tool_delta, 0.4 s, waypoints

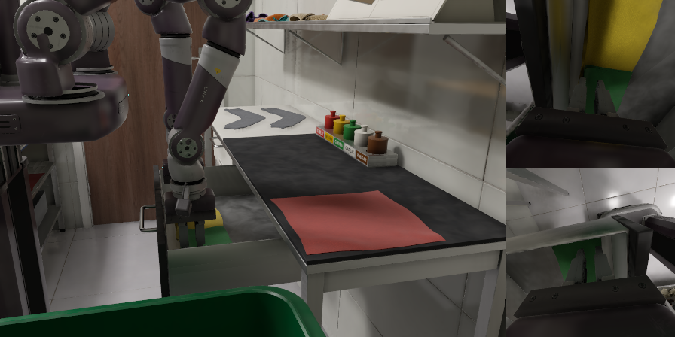R -121 432 796, 1 100 1, -98 2 -21, 20. L -167 429 1004, 0 100 0, 98 0 21, 20. Base. Camera 1208, 0 31 95, 100 0 0

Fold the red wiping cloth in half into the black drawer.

R500481428500500500500 L500517428499500500500 B500500500
